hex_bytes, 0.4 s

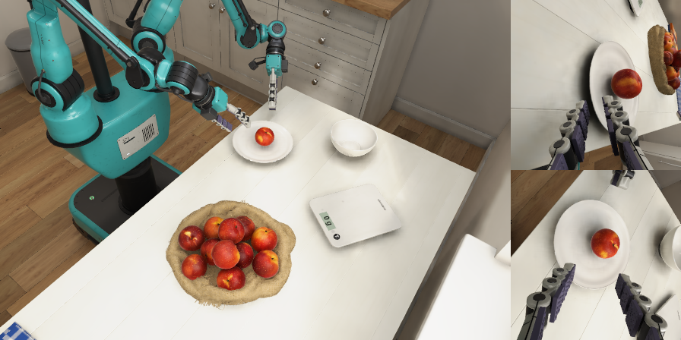R -29 807 911, 52 81 27, 85 -46 -23, 54. L 88 882 1105, -3 59 -81, -16 -80 -58, 20. Camera 945, 2 74 67, 100 -3 0

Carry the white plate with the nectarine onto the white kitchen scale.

7997B88337078FF4E7BA68007D384D7F67E980DD49
